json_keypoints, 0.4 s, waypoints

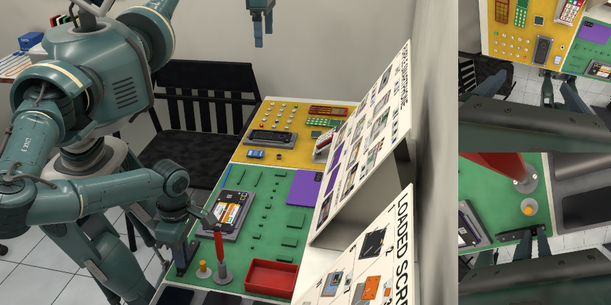R 324 -281 30, -1 0 -100, 0 -100 0, 12. L 365 337 321, 0 0 -100, 0 -100 0, 110. Base. Camera 698 -992 759, -28 81 -51, 95 29 -7
{"right": {"points": [324.4, -280.6, 150.0, 323.8, -264.7, 30.0, 323.7, -296.6, 30.1]}, "left": {"points": [364.7, 337.3, 440.5, 364.9, 272.4, 320.5, 364.7, 402.4, 320.6]}, "base": [0.0, 0.0, 0.000]}

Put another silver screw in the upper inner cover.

{"right": {"points": [325.0, -280.9, 146.5, 323.8, -264.7, 26.5, 323.7, -296.7, 26.5]}, "left": {"points": [364.8, 337.4, 440.3, 365.0, 272.5, 320.3, 364.8, 402.5, 320.3]}, "base": [-0.1, 0.0, 0.000]}
